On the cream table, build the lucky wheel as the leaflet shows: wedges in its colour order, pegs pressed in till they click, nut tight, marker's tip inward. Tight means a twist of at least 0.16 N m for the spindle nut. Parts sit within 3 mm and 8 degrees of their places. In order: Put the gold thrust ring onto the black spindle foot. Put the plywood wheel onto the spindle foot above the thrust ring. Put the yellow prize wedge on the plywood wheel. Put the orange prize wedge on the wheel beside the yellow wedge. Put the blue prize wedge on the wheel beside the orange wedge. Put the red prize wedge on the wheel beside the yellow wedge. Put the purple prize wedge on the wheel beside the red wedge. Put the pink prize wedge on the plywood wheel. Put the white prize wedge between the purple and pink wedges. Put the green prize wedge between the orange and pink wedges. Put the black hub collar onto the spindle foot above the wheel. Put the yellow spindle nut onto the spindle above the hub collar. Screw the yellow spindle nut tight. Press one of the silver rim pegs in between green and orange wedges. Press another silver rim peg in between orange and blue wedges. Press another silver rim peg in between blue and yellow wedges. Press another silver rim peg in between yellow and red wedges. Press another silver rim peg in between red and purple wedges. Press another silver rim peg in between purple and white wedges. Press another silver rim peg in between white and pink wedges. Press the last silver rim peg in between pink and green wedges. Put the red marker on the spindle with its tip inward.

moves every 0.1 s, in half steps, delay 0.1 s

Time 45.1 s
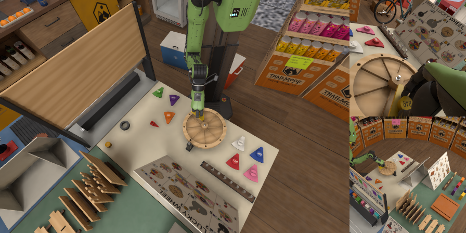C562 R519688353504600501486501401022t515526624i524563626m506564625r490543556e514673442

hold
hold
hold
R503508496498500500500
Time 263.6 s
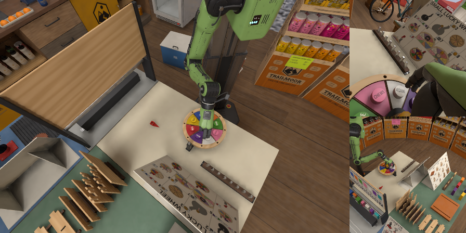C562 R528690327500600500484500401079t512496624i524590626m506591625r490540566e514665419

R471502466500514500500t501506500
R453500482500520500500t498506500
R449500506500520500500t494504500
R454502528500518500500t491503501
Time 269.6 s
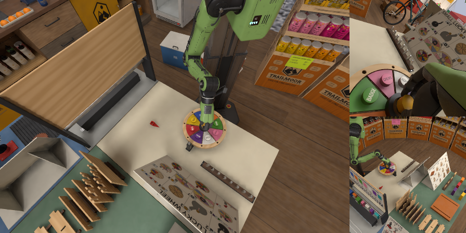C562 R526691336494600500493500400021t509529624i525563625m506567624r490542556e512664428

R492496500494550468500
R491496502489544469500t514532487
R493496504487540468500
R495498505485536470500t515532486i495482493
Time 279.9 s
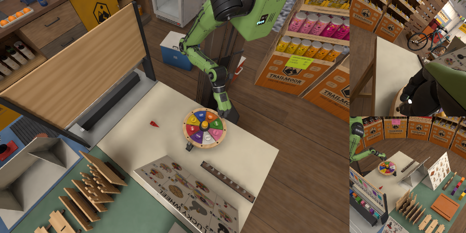C562 R549692351495599488534491406004t515536625i524555625m506557625r490543557e507654443

R502500501502500501500t500509496i499497499m500495497
R503502504503498504500t500512496i499496499m500493497
R505504504503498504500t500512496r500500499
R503508504i499495498
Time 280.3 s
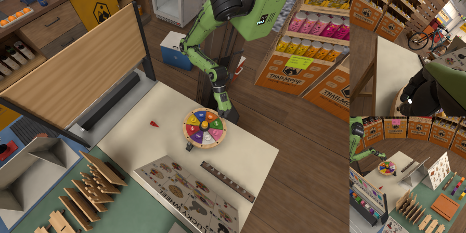C562 R549692352494599490535493406004t515537624i524554625m506557625r490543557e509655443

R500508500
R495506497500502500500
R494502495
R495502496
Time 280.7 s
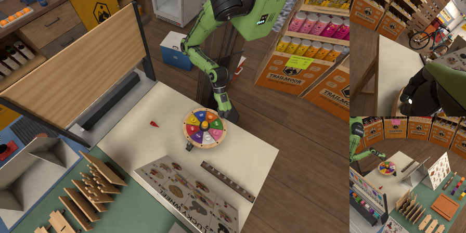C562 R549694351494599490534493406003t515537624i524554625m506557625r490543556e508655443

R498502499
R503502504
R505504504
hold
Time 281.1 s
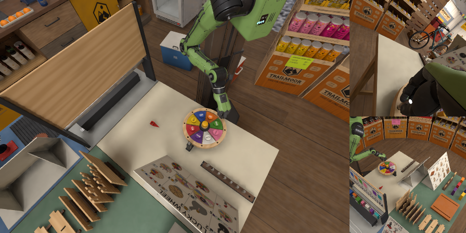C562 R549694352494599490534493406003t515537624i524554625m506557625r490543556e508655443

Ri499497499m499492496
R500502500t501513496i499496499m499491496
Rt502515494i499495498m499490495
Rt501513495i499495498m500491496
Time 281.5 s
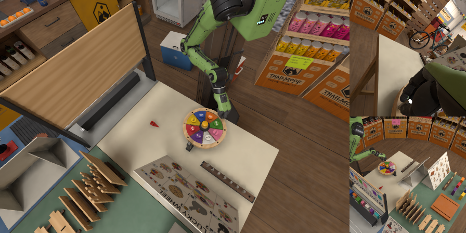C562 R549694352494599490534493406003t515537624i524554625m506557625r490543556e509655443

Rt501515495
R500504500500500500500t500511497i499497499m500492497
R500508500m500492496
R500512500t501513496i499496499m499491496
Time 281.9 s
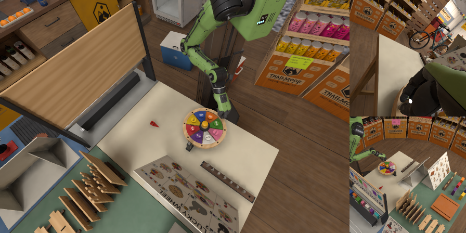C562 R549694352494599490534493406003t515538624i524553625m506557625r490543556e509655443

R500518500t501515494i498495498m499490495
R500522500502498501500t501517493i498494497
R497524501t501516494m500490495
R498522499i499494498
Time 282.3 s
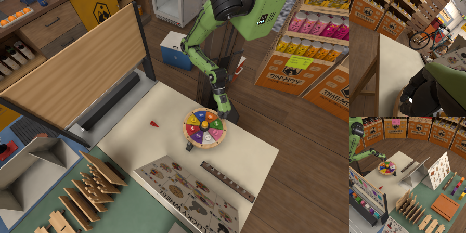C562 R550696352494599490535493407002t515538624i523553625m505557624r490543556e509655444

hold
R497510501
R498500504
R499496502
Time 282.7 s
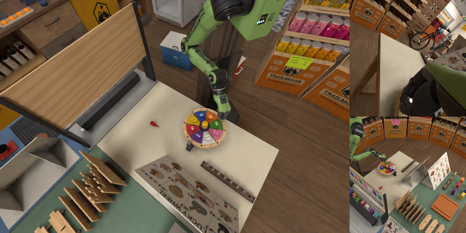C562 R549697352494599490535493407001t516539623i524553625m505557624r490543556e509655444

hold
R502498501500500500500
Rt499509497i499497499m500492497
Rt499510496m500491496
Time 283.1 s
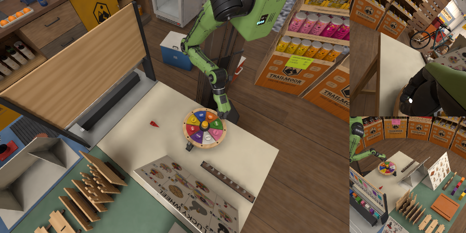C562 R549696352493599491535494407001t516539624i524553625m506557624r490543556e509655444

R500500500t499510497
R504498491t499505498i499498499m500496498
R513496477500502500500t500501500i500499500m499500500
R519496460t500499500i500502500m500502500
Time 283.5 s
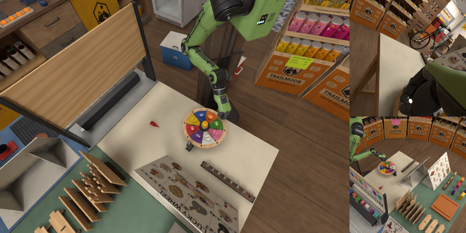C562 R550696351493599491535493406003t516537624i524554625m506557625r490543556e510655443

R521498443500504500500t500498500i500502500m500502500
R516498434500506500500
R508500433500506500500
R499500433500508500500m500499500
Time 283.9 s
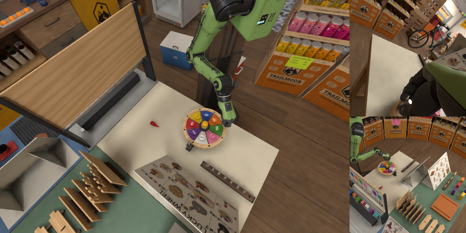C562 R554695338493599491531494405008t516535624i524556625m505560625r490543556e517661432

R491500436500512500500t499501500
R487498445500512500500
R486498460500508500500t499501499
R489500477497504501500t499501499m500499500
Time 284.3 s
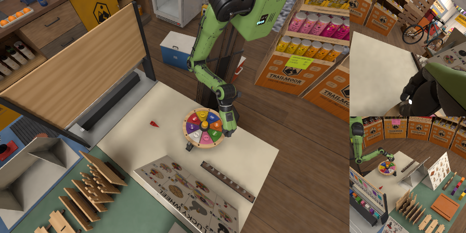C562 R552695326492599492524494403007t516535624i524556625m505559625r490543556e518664419

R495500491498502499500t499501499
hold
Rt500502500
hold
R500490500t500492500i500511500m501509500r500499503
